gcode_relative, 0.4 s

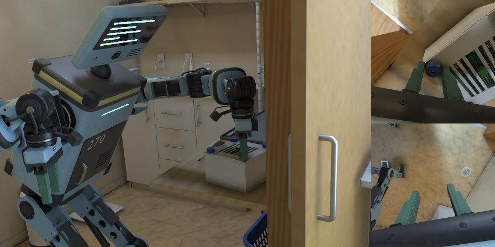R 290 -473 172, 0 0 -100, 39 -92 0, 50. L 619 6 121, 0 1 -100, -31 95 1, 32. Base. Camera 939 -1121 542, -40 88 -26, 92 39 -7

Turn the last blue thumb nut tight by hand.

T2 G91 G1 X0.0 Y0.0 Z0.0 A-0.1 B-0.2 C32.5 S1.2
